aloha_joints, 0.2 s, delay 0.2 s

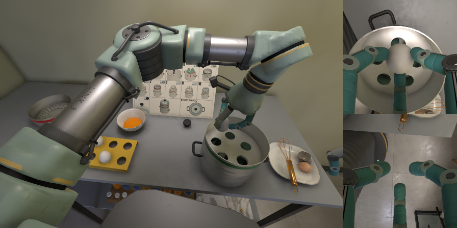R joints 127 71 -112 128 -111 115 -55, 349 -345 217, -1 0 -100, -31 -95 0, 30, tips 0 -23 146, 20 12 146, -20 12 146. L joints 104 -5 -91 81 -127 130 58, 460 -67 215, 6 23 -97, 94 32 13, 33, tips 0 24 147, 21 -13 147, -22 -12 146. Torso joints 377. Base. Head 14 44. Camera 105 17 566, 69 17 -70, 24 -97 0
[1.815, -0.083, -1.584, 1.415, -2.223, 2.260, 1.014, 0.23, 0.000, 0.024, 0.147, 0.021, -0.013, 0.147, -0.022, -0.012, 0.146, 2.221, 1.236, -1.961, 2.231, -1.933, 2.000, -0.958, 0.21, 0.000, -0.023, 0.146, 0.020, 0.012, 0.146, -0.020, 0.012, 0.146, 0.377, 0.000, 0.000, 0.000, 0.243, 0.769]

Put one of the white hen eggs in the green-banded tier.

[1.731, -0.078, -1.607, 1.453, -2.263, 2.208, 1.080, 0.13, 0.000, 0.014, 0.143, 0.010, -0.004, 0.142, -0.011, -0.005, 0.141, 2.221, 1.235, -1.961, 2.230, -1.933, 2.000, -0.958, 0.21, 0.000, -0.024, 0.146, 0.020, 0.012, 0.146, -0.020, 0.012, 0.147, 0.377, 0.000, 0.000, 0.000, 0.244, 0.769]
